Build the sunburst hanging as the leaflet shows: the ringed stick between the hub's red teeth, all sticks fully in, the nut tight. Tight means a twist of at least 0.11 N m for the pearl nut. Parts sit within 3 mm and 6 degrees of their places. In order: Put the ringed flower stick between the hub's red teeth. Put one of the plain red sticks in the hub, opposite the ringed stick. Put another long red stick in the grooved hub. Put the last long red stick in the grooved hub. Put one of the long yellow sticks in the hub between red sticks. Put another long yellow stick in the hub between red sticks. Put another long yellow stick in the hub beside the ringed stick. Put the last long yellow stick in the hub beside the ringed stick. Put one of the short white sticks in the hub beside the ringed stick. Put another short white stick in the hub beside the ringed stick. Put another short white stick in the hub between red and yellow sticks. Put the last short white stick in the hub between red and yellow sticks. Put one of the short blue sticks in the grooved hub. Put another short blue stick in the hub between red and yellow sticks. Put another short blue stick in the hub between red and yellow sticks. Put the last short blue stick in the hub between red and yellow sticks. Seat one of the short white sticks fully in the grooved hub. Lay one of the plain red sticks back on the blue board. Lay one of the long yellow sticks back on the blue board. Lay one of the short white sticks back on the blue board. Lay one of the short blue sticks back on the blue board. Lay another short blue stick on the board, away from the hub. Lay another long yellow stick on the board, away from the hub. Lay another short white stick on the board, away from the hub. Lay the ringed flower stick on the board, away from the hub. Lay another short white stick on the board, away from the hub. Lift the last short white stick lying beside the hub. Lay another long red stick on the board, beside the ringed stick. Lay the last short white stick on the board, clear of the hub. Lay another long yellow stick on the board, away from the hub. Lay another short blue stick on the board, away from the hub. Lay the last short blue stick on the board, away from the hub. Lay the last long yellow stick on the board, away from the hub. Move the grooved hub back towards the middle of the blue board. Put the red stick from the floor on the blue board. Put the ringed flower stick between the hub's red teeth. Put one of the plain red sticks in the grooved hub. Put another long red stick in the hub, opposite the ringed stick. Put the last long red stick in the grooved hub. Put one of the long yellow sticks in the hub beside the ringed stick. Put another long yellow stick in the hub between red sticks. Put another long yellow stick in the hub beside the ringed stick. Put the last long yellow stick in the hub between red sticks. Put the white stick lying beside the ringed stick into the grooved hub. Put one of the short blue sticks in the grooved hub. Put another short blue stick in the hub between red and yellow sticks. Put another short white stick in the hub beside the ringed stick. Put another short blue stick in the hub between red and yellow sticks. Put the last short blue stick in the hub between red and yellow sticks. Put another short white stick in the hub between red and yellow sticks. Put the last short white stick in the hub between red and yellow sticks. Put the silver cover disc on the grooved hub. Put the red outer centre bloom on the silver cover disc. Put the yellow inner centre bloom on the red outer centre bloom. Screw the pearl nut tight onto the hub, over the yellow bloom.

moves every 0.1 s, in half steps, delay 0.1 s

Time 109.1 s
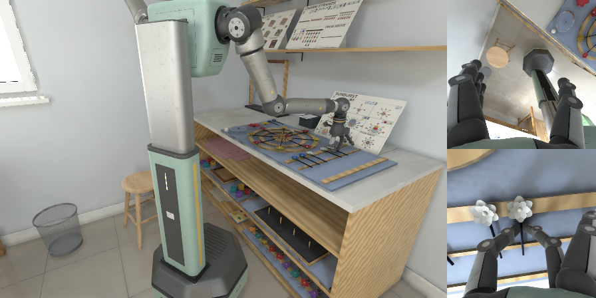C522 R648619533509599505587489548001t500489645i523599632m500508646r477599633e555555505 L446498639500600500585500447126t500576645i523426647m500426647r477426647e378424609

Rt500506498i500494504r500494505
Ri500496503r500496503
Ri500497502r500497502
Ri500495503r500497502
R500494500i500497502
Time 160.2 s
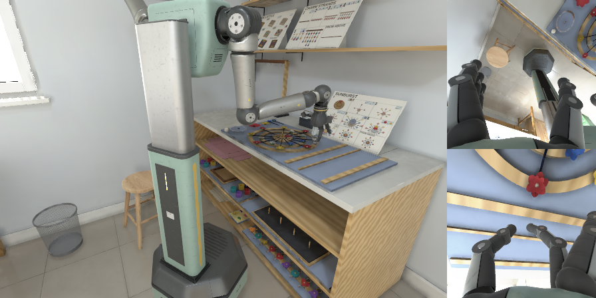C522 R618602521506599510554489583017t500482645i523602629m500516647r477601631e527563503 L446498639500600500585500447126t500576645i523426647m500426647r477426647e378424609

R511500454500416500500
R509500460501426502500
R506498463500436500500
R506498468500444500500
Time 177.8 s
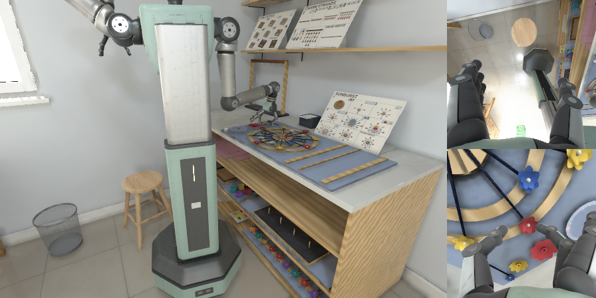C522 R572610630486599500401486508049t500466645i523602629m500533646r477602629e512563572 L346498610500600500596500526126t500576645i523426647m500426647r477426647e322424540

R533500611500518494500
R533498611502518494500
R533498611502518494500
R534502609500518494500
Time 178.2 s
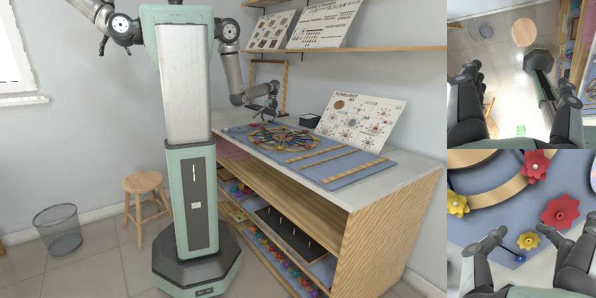C522 R581610658491600501403491523049t500466645i523602629m500533646r477602629e523559588 L346498610500600500596500526126t500576645i523426647m500426647r477426647e322424540

R532508606500518494500
R528510596500516494500
R523510579501512496500
R515510555501508496500
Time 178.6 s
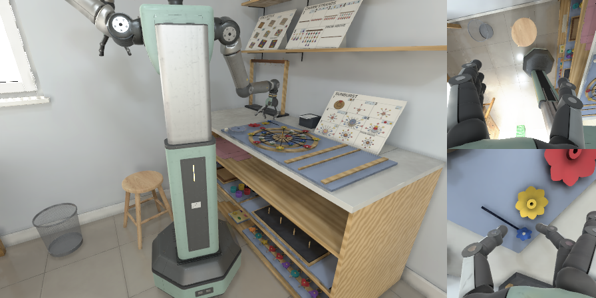C522 R587612677494600501406494534049t500466645i523602629m500533646r477602629e532549606 L346498610500600500596500526126t500576645i523426647m500426647r477426647e322424539

R508512531501506496500
R502510511
R501504503
hold
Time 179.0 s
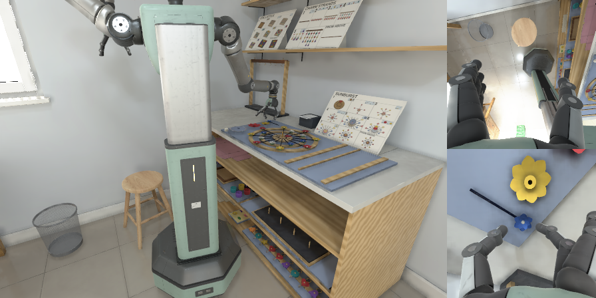C522 R588614680495600501407495536049t500466645i523602629m500533646r477602629e534546610 L346498610500600500596500526126t500576645i523426647m500426647r477426647e322424539

hold
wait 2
R497498497
hold
hold
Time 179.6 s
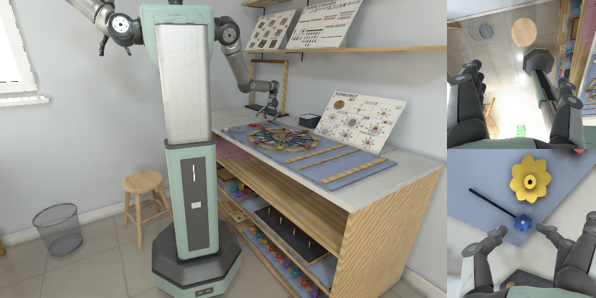C522 R587614680495600502407495536049t500466645i523602629m500533646r477602629e534546609 L346498610500600500596500526126t500576645i523426647m500426647r477426647e322424539

hold
R498504499
R498512499500498500500
R498518499
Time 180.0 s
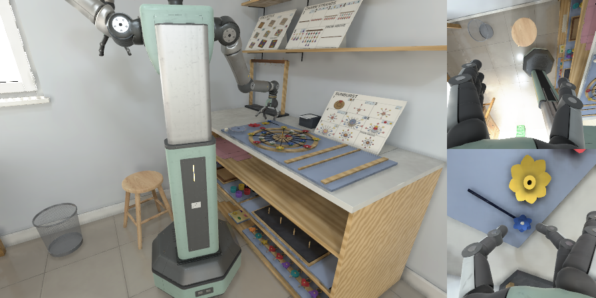C522 R587616680495600502407495535049t500466645i523602629m500533646r477602629e534546610 L346498610500600500596500526126t500576645i523426647m500426647r477426647e322424539

R500518500
R501512498
R501506498
hold
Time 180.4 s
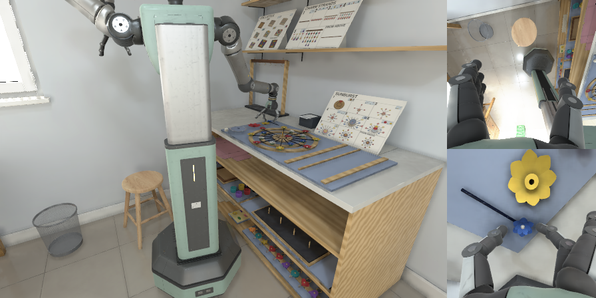C522 R587619681495600502406495535048t500466644i523602629m500533646r477602629e534545610 L346498610500600500596500526126t500576645i523426647m500426647r477426647e322424539

hold
hold
Rt500501500m500499500
Rt500504500m500495500
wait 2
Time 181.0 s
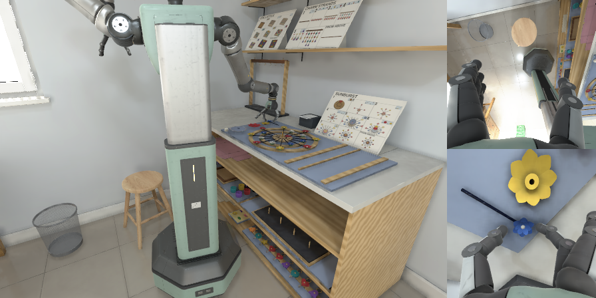C522 R587619681496600502406495535044t500468645i523602629m500529646r477602629e534545610 L346498610500600500596500526126t500576645i523426647m500426647r477426647e322424539

Rt500504500m500496500
Rt500504500m500496500
Rt500504500m500496500
Rt500504500m500496500
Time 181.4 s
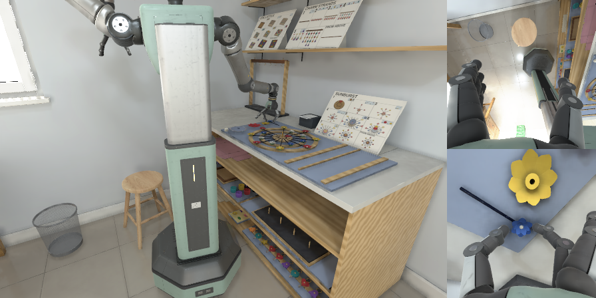C522 R587619681496600502406495535038t500470645i523602629m500526646r477602629e534545610 L346498610500600500596500526126t500576645i523426647m500426647r477426647e322424539

Rt500504500m500496500
Rt500499500m500500501
Rt500503500i500498501m500495499r500499501
Rt500504499i500495505m500494498r500497503
Rt500505499i500494505m500493498r500495504
Ri500494505r500494505
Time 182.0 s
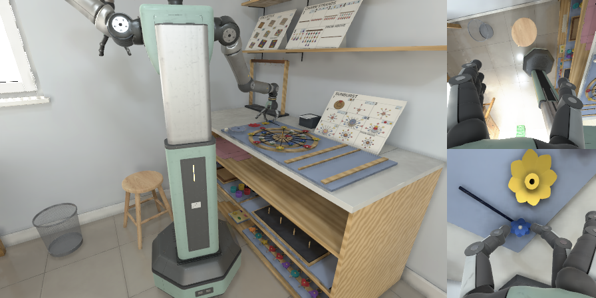C522 R587619681496600502406495535034t500471645i523600631m500523646r477601630e534545610 L346498610500600500596500526126t500576645i523426647m500426647r477426647e322424539

Rr500494505
Ri500499501r500494504
Rr500493505
Rr500493504
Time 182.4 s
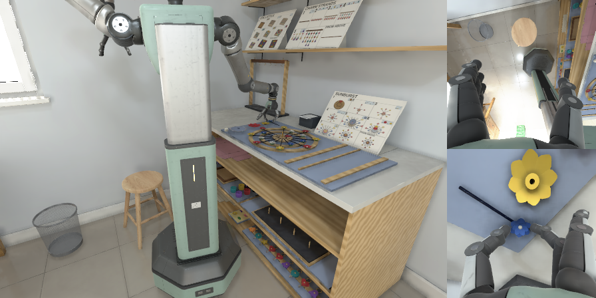C522 R587619681496600502406495535034t500471645i523591638m500523646r477593636e534545610 L346498610500600500596500526126t500576645i523426647m500426647r477426647e322424539

R497492497
R497482497r500496503
R499472497
R501466492
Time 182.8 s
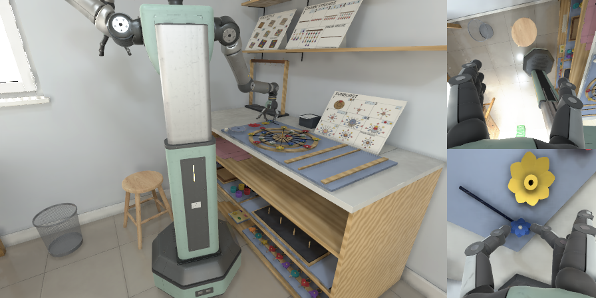C522 R587616681495600502406495535033t500472645i523594637m500523646r477588640e534546610 L346498610500600500596500527126t500576645i523426647m500426647r477426647e322424539

R499464470500504500500
R498466444500510500500
R497474411500516500500
R496484385500518500500
